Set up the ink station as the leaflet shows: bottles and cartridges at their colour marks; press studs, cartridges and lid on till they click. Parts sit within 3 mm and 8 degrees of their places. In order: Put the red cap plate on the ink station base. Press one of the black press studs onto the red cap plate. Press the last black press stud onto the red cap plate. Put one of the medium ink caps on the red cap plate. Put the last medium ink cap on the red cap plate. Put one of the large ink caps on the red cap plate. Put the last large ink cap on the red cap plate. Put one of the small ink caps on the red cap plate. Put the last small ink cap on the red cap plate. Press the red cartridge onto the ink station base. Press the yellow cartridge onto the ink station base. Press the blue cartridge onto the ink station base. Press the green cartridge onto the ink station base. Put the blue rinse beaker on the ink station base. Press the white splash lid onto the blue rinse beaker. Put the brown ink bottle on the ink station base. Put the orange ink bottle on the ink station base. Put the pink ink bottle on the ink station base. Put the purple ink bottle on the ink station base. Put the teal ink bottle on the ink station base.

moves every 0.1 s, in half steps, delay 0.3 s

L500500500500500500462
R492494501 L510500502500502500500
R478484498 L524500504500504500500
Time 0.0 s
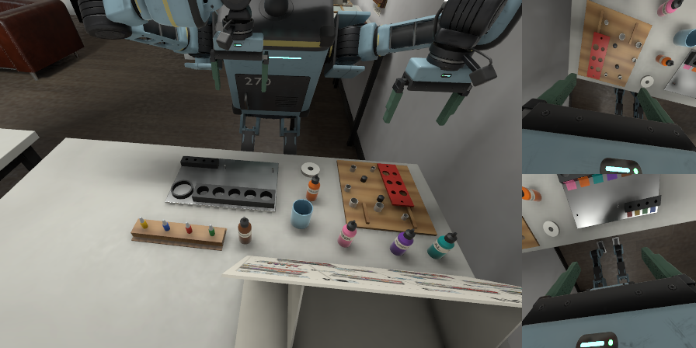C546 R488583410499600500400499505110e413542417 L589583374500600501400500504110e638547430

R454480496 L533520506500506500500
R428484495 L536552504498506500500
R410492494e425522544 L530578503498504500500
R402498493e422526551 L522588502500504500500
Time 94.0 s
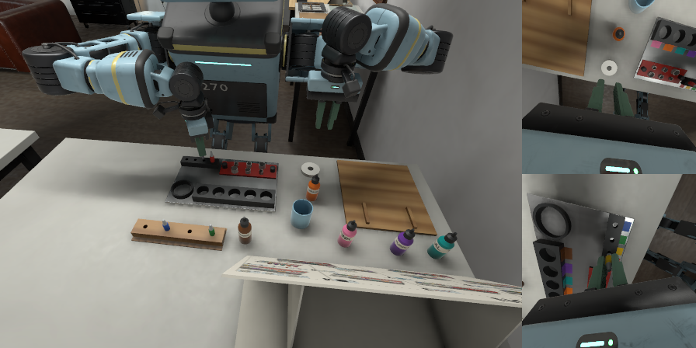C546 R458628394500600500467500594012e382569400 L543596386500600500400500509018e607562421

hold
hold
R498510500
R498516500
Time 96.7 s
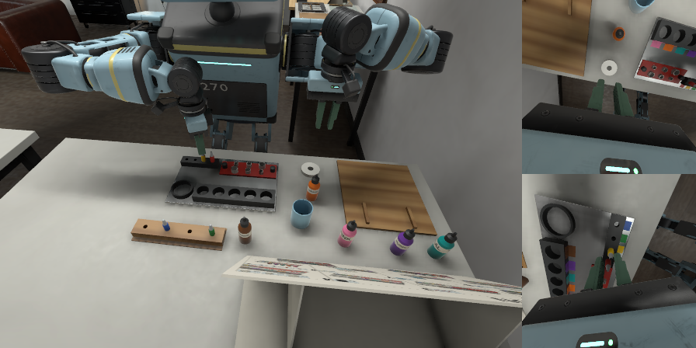C546 R457620389500600500466500594022e381566400 L543596386500600500400500509018e607562421

R480496403500496500500
R482498403498496500500
R482500405498496500500
R480502405498496500500
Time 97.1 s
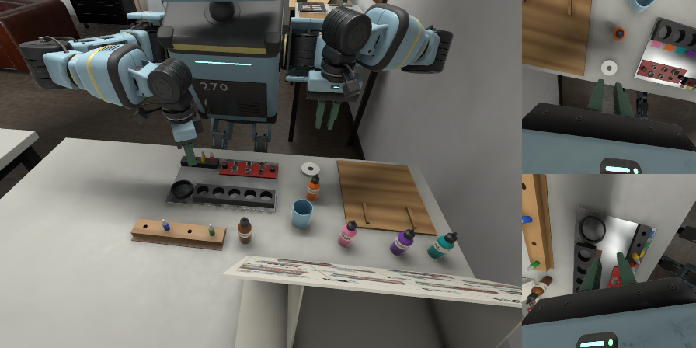C546 R453617370500600500463500593028e382566400 L543596386500600500400500509018e607562421

R480504403498496502500
R480510407498496502500
R483514415498496500500
R488518436
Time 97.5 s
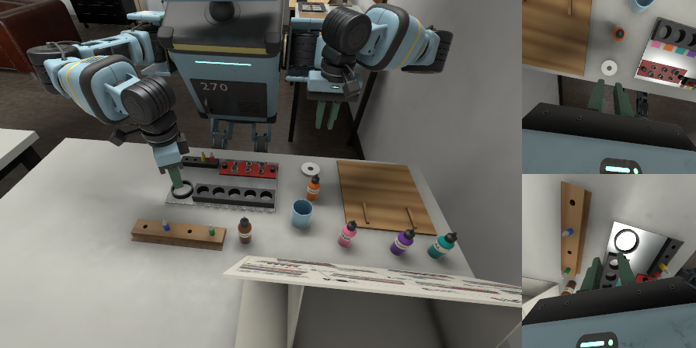C546 R448617350500600500461500592028e389567397 L543596386500600500400500509018e607562421

R493520459
R497514479
R499506494
hold
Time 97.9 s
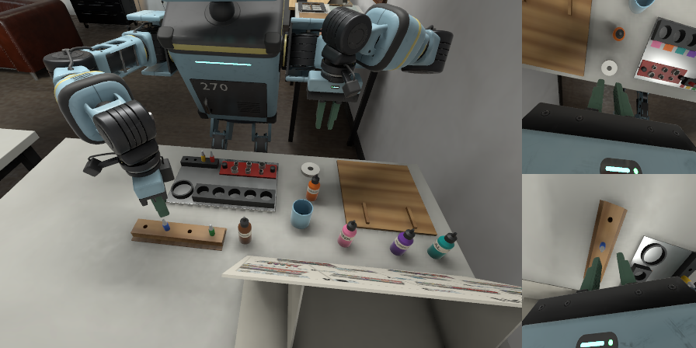C546 R446620336500600500459500591028e397570395 L543596386500600500400500509018e607562421

hold
R502516500
R502532500
R502540500
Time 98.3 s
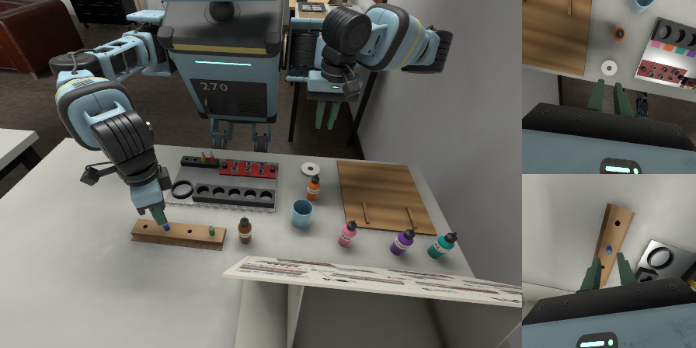C546 R445622335500600500459500591028e397570395 L543596386500600500400500509018e607562421

R500538500
R500536502
R500530500
R500518500500498500500
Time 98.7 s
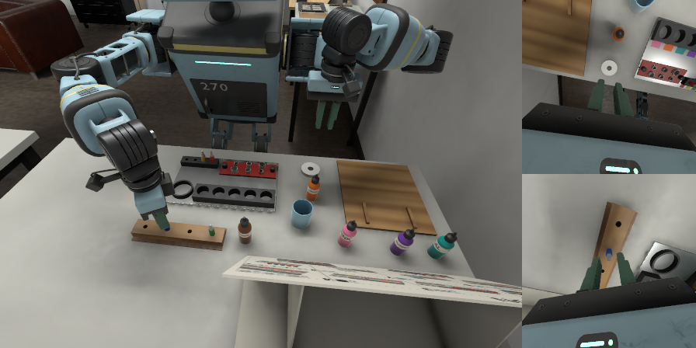C546 R445628335500600500459500591028e397574395 L543596386500600500400500509018e607562421

hold
hold
R500498500500500500472
hold
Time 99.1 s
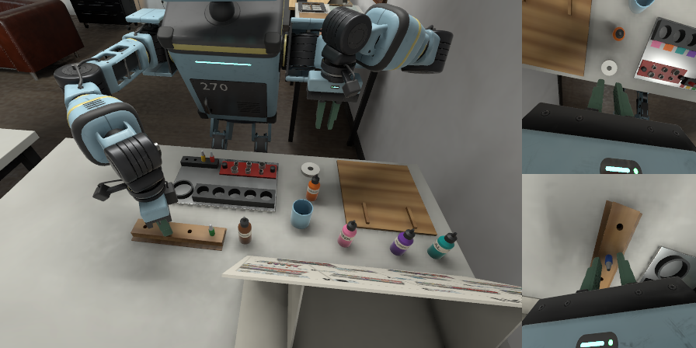C546 R445633335500600500458500591028e397576395 L543596386500600500400500509018e607562421

hold
hold
hold
hold
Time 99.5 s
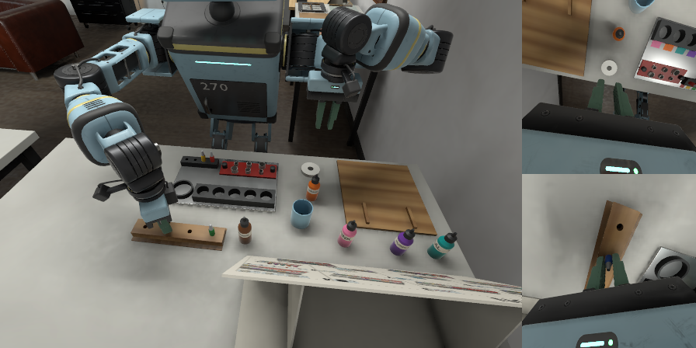C546 R445633335500600500458500591012e397576395 L543596386500600500400500509018e607562421

R500482500
R499462504
R499454522
R500460544e464472510
R497470568e448474515
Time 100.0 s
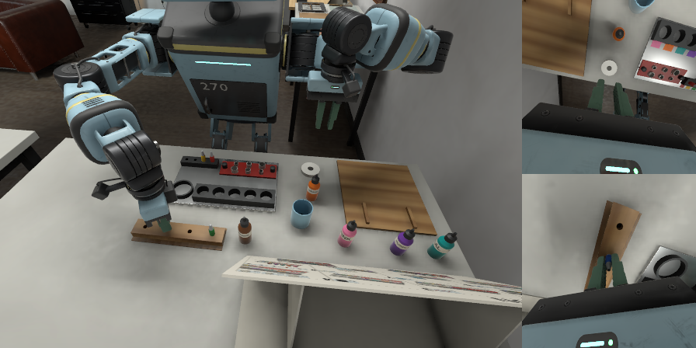C546 R445629335500600500458500591012e396574395 L543596386500600500400500509018e607562421

R497480588e439480520
R497490598
R497494600
R497498600
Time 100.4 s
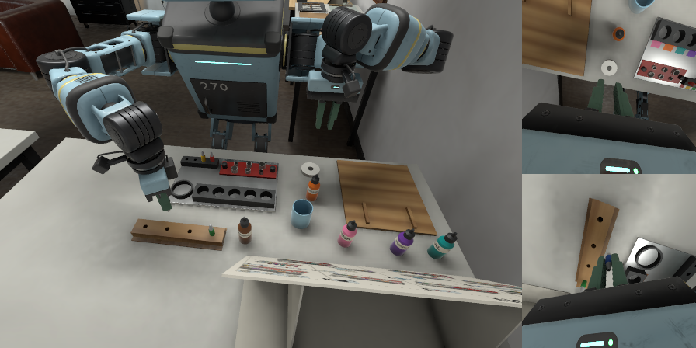C546 R445622349500600499458501591012e386569398 L543596386500600500400500509018e607561421

R497498600
R499502601
R499504599
R498508595504502501500e478494513
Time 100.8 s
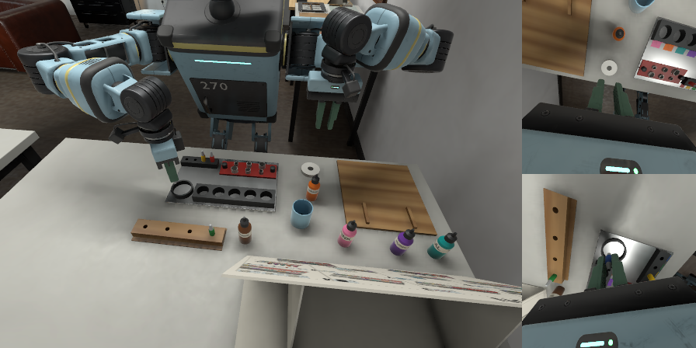C546 R445622373500600499458501591012e375568403 L543596386500600500400500509018e607561421

R497512586
R499516566502500500500
R501518542
R499514520
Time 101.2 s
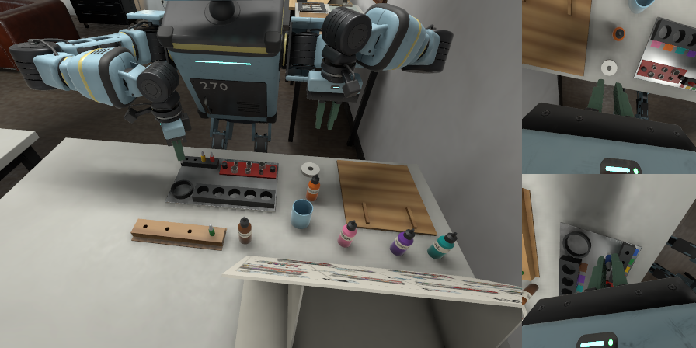C546 R444623390500600500459500591012e369568406 L543596386500600500400500509018e607562421

hold
hold
hold
R502510500
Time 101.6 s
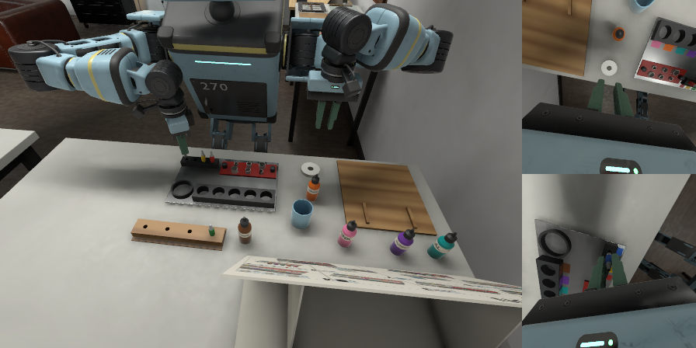C546 R445626396500600500459500591012e369569406 L543596386500600500400500509018e607562421

R502518500
R500520500
R498516500
R498510500
hold
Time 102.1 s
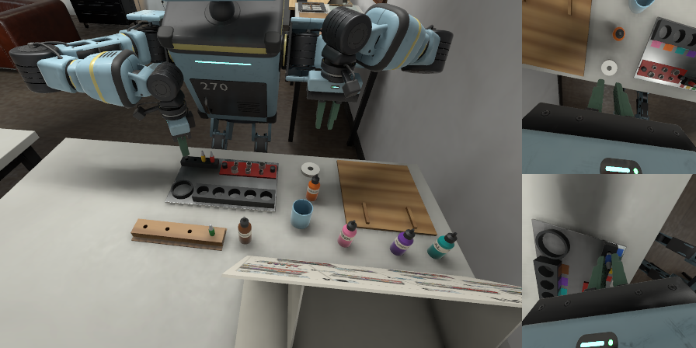C546 R445629396500600500459500591012e369571406 L543596386500600500400500509018e607562421

hold
hold
R498508500
R498514500
R498520500
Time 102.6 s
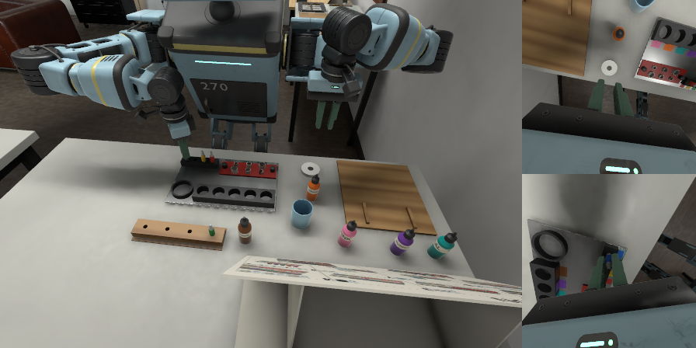C546 R445630396500600500459500591012e369571406 L543596386500600500400500509018e607562421

R500520500
R500522500
R500520500
R500520500
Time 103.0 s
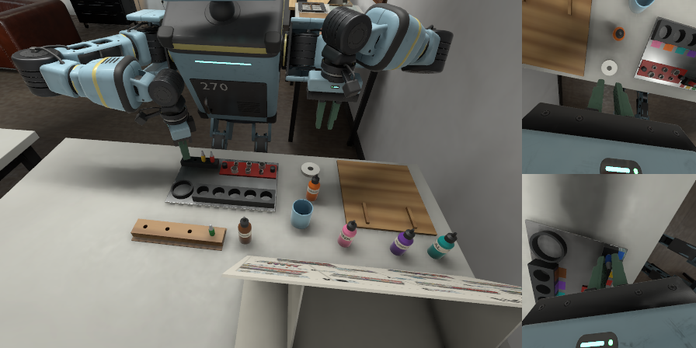C546 R445632396500600500459500591012e369573406 L543596387500600500400500509018e607562421

hold
hold
R500510500
R500502500502500500510
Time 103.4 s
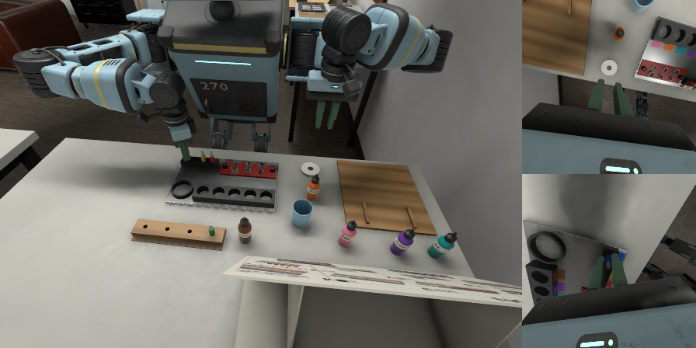C546 R445632396500600499459500591012e369573406 L543596387500600500400500509018e607562421

R500500500500500500507
hold
hold
hold
hold
